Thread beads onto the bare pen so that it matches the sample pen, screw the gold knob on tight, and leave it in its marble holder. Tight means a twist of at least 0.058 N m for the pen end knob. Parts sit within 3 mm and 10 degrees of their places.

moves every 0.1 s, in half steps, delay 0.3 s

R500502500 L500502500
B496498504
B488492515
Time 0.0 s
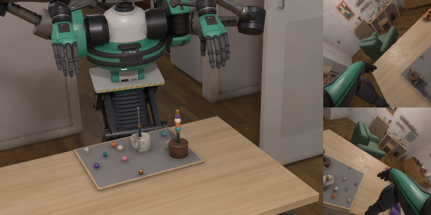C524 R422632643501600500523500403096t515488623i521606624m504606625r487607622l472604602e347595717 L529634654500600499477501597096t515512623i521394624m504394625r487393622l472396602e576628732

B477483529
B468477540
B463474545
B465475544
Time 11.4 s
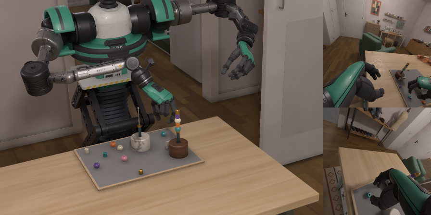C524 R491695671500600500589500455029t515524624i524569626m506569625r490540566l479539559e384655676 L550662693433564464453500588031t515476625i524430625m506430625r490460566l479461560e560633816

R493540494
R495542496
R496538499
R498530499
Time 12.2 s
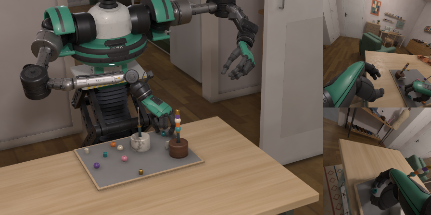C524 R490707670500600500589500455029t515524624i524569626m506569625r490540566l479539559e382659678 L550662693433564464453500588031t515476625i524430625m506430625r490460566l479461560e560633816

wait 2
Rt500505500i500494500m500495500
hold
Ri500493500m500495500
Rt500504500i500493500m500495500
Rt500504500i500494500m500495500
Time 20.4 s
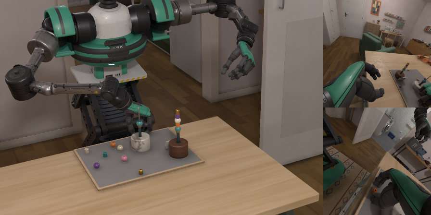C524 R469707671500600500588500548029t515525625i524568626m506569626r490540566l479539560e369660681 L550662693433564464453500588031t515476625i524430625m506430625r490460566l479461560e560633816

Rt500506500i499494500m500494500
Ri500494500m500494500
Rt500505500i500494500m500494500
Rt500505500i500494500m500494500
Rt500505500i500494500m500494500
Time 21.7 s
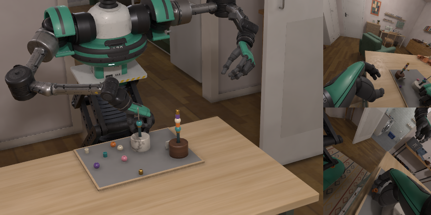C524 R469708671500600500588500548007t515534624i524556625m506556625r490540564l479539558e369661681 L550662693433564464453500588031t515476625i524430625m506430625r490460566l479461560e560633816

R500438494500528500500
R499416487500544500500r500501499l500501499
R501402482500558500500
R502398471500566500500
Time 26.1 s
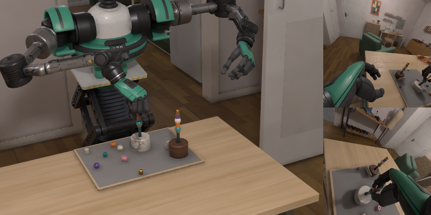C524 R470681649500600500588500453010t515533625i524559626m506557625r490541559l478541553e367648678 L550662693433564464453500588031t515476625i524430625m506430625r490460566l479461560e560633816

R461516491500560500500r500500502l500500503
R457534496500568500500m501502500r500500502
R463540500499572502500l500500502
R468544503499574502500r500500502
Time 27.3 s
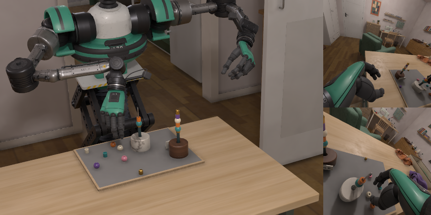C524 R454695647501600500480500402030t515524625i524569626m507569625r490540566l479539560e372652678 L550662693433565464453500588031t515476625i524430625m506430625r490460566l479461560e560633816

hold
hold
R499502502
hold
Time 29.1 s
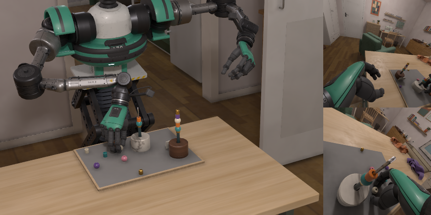C524 R453708648500600501463501407030t515524625i523569625m507569625r490540566l479539560e377659679 L550662693433564464453500588031t515476625i524430625m506430625r490460566l479461560e560633816

Rt500505500m500495500
Rt500505500i500496500m500495500
Rt500502500i500496500m500495500
Rt500500499i500496500m500500499
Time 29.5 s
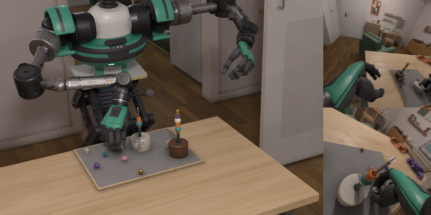C524 R453708648500600501463501407018t515531625i523564625m507563625r490540566l479539560e377659679 L550662693433564464453500588031t515476625i524430625m506430625r490460566l479461560e560633816

Ri500496500
Rt500504499i500501500m500497499
Rt500508498i500500499m499495499r500500498l500500498
Rt500507499r500500497
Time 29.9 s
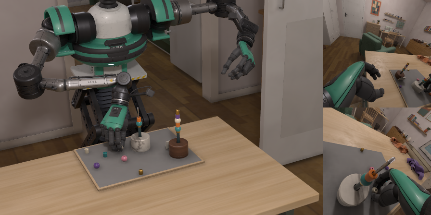C524 R453708648500600501463501407015t515531625i523560625m507561625r490540566l479539560e377659679 L550662693433564464453500588031t515476625i524430625m506430625r490460566l479461560e560633816

R500500500i500498500m500497499l500500497
R500492500500494500500r500500497
R500478500500486500500r500501498l500501498
R500456500498472499500
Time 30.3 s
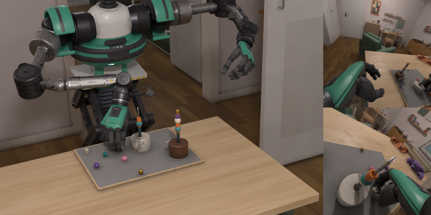C524 R453708648500600501463501407013t515533624i524561625m506560625r490540564l479539558e377659679 L550662693433564464453500588031t515476625i524430625m506430625r490460566l479461560e560633816

R502436501498456499500
R506424502500440500500e454454499
R508422500500432500500i499498499m500496499r499500499l500500499e449452502
R510426501500428500500t501506499i499497499e450458507
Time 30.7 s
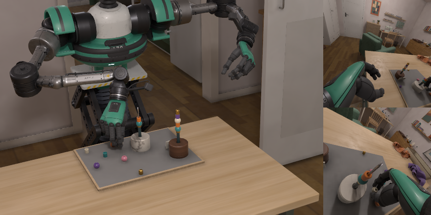C524 R453701648500600500476500403013t515533625i524561626m507560625r490541561l478540556e374657678 L550662693433564464453500588031t515476625i524430625m506430625r490460566l479461560e560633816

R513430499500426500500r500501499e456466510
R516430501500424500500t501507498r500501499l501500499e464470510
R521430500501426498500m499496498e477472506
R529432500501426498500r500500499e494476500
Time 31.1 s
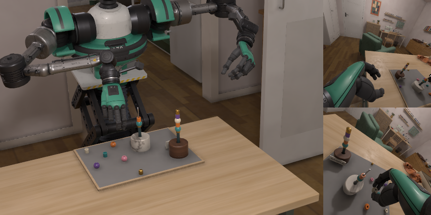C524 R455686648500600500523500403013t515532625i523561625m507560626r490541560l478540555e365648679 L550662693433564464453500588031t515476625i524430625m506430625r490460566l479461560e560633816

R539436501501428498500e512480493
R551448504500434500500
R554468507500446500500
R543492508500464500500
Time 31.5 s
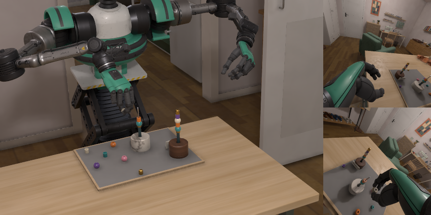C524 R460672648499600500568500427012t516533625i523561625m506559625r490542559l479540554e360643680 L550662693433564464453500588031t515476625i524430625m506430625r490460566l479461560e560633816

R526506505501480498500
R510512503501492498500t500505499
Ri500498499m500497499
Rt499505499r500500501
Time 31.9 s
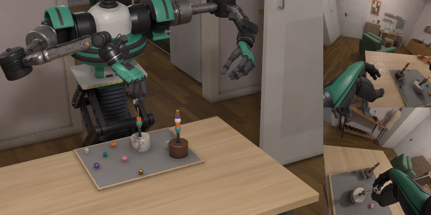C524 R469666649499600500588501453012t516533625i523561625m506559625r490542559l479540554e367641677 L550662693433564464453500588031t515476625i524430625m506430625r490460566l479461560e560633816

Rl500500501
hold
R500504500
R500508500
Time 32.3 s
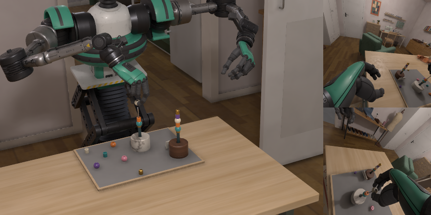C524 R470667649500600500589500455013t515532625i524561625m506559626r490541560l479540554e368642677 L550662693433564464453500588031t515476625i524430625m506430625r490460566l479461560e560633816

R500512500
R500514500
R500514500
R500512500
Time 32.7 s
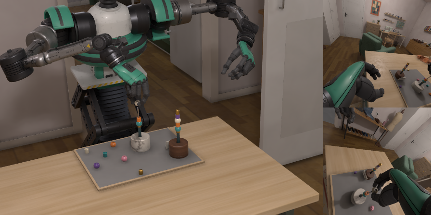C524 R470668649500600500589500455013t515532625i524561625m506559626r490541560l478540555e368642677 L550662693433564464453500588031t515476625i524430625m506430625r490460566l479461560e560633816

R500514500
R499520502t501506499
R499528502
R500532500
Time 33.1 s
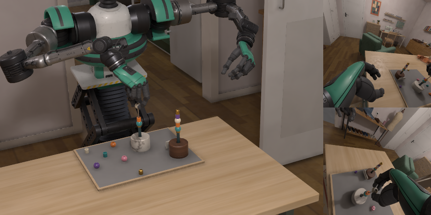C524 R470670649500600500589500455013t515532625i524561625m506559626r490541560l478540555e368643677 L550662693433564464453500588031t515476625i524430625m506430625r490460566l479461560e560633816

R500532500l500500499
R500530500
R499522502
R500512500
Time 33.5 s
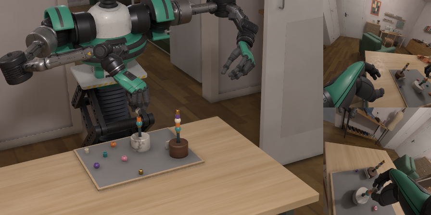C524 R470675649500600500589500455012t515533625i524561625m506559626r490541560l478540555e367645678 L550662693433564464453500588031t515476625i524430625m506430625r490460566l479461560e560633816

hold
R500502500
hold
Rt500504499m500497499
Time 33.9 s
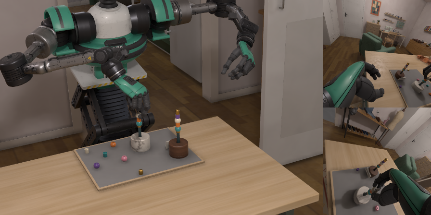C524 R470678649500600500589500455012t515533625i524561625m506559626r490541560l478540554e367647678 L550662693433564464453500588031t515476625i524430625m506430625r490460566l479461560e560633816

R500500500t500501500i500499500m500499500
Rt500499500i500501500m500501500
R500500500t500499500i500502500m500501500
R500500500t500498500i500502500m500502500
R499492502t500498500i500503500m500503500
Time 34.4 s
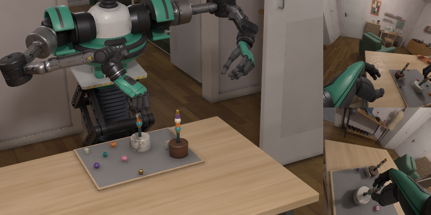C524 R470678649500600500589500455013t515532625i524561625m506559626r490541560l478540554e367647678 L550662693433564464453500588031t515476625i524430625m506430625r490460566l479461560e560633816

R503486505t500494500i500506500m500506500r500500501l500500501
R511480513500498500500t500494499i500506500m500507499r500499503l500500502
R525484522500496500500t500496499i500503500r500498503
R551504525500490500500m500502500r500499503l500500502e541494487
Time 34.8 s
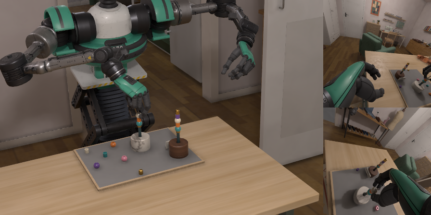C524 R470678649500600500589500455018t515530625i524563625m506562626r490541560l478540554e367646678 L550662693433564464453500588031t515476625i524430625m506430625r490460566l479461560e560633816

R576530524500484500500r500500502
R588554519500476500500r500500502l500500502
R587566516500472500500r500500502
R582576513500470500500l501499502
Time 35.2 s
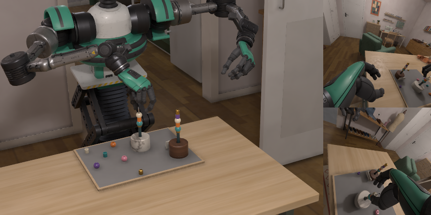C524 R475675653500600500591500458029t515525624i524568625m506568625r490540563l478540556e371645677 L550662693433565464453500588031t515476625i524430625m506430625r490460566l479461560e560633816

R575580513501472498500l501499502
R559576511501476498500
R543568508499482498500
R524550503499490498500t500501500
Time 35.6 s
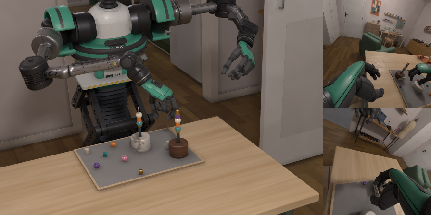C524 R492687656499600500597501475029t515525624i524568625m506568625r490540566l478540558e387650675 L550662693433565464452500588031t515476625i524430625m506430625r490460566l479461560e560633816

R510534501
R502516501498498499500
hold
hold
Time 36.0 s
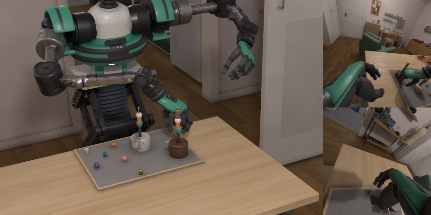C524 R502700658500600500599500488029t515525624i524568625m506568625r490540566l479539560e396656677 L550662693433565464452500588031t515476625i524430625m506430625r490460566l479461560e560633816

hold
R498516499
R498530501e496504501
R498534501502500501500
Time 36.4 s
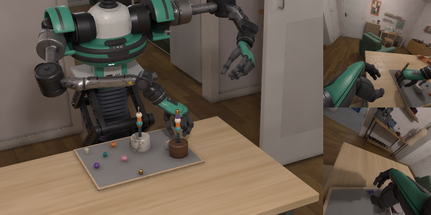C524 R502702658500600500599500489028t515526624i524568625m506568625r490540566l479539560e396657677 L550662693433564464453500588031t515476625i524430625m506430625r490460566l479461560e560633816

R498524501
R499514502
hold
R500502500
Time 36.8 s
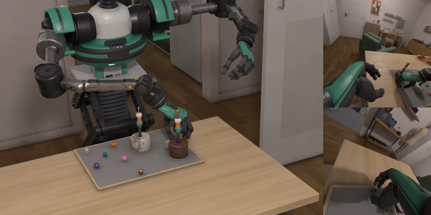C524 R502706658500600500599500489028t515526624i524568625m506568625r490540566l479539560e396658677 L550662693433564464453500588031t515476625i524430625m506430625r490460566l479461560e560633816

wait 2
Rt500505500i500496500m500495500
hold
Ri500496500m500494500
Rt500504500i500496500m500494500
Rt500504500i500496500m500494500
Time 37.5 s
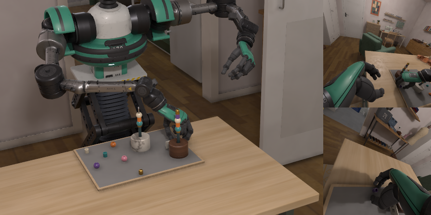C524 R502707658500600500599500489026t515527624i524567625m506567626r490540566l479539560e396659677 L550662693433564464453500588031t515476625i524430625m506430625r490460566l479461560e560633816

Rt500504500i500496500m500494500
Rt500504500i500495500m500494500
Rt500502500i500495500m500497499
Rt500499500i500495500m500500499
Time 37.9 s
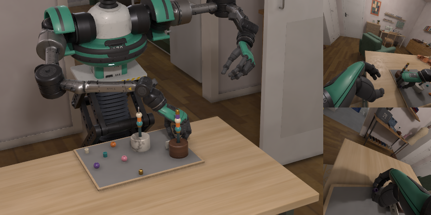C524 R502707658500600500599500489013t515532624i524562625m506559626r490540566l479539560e396659677 L550662693433564464453500588031t515476625i524430625m506430625r490460566l479461560e560633816

Ri500495500
Rt500506499i499499500m500496499r500500499l500500499
Rt501508498i499500499r500500497l500500498
R500496500l500500497
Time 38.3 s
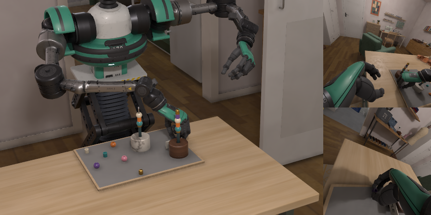C524 R502707658500600500599500489008t515533625i524557626m506556626r490540566l479539560e396659677 L550662693433564464453500588031t515476625i524430625m506430625r490460566l479461560e560633816

R498486499500502500500i500499499r500500497
R492468500501506498500t500505499m500496498l500501498
R480448496500508500500i499497499r500501498
R467428493500512500500
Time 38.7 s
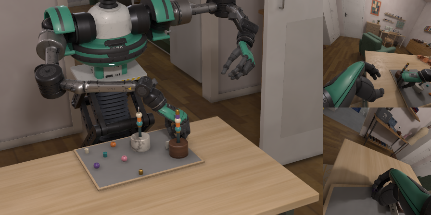C524 R502707658500600500599500489006t515535624i524557625m506556626r490540564l479539558e396659677 L550662693433564464453500588031t515476625i524430625m506430625r490460566l479461560e560633816

R451412490500518500500
R437408488500522500500e442454492
R429408486500524500500t500506498r499501499l500500499
R426412483500526500500t500507498
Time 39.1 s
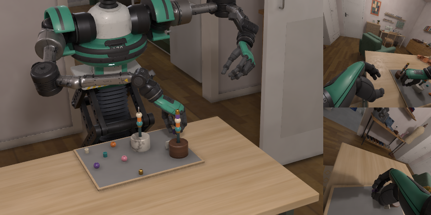C524 R498697658500600500599500483006t515535625i524556625m506555626r490541561l478540556e392655676 L550662693433564464453500588031t515476625i524430625m506430625r490460566l479461560e560633816

R424416481502526501500m500496498r500501498
R425428479502522501500l501500499
R432444476501516502500
R446468478501510502500
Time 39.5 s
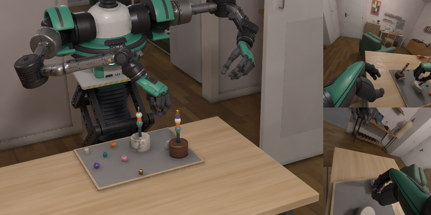C524 R485679655501600499595499467006t515535625i523556625m506555626r490541561l478540555e379647675 L550662693433564464453500588031t515476625i524430625m506430625r490460566l479461560e560633816

R467492484499506502500
R482510491t500506499i500498500
Rt500505499i500499500
Rr500500501
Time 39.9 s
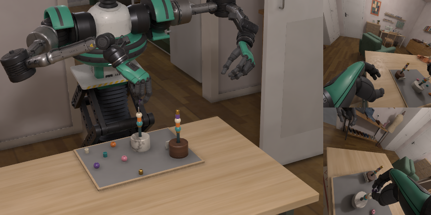C524 R472666650501600500590499456006t515535625i523556625m507555626r490542559l479540554e370642677 L550662693433564464453500588031t515476625i524430625m506430625r490460566l479461560e560633816

hold
Rl500500501
hold
R501502502
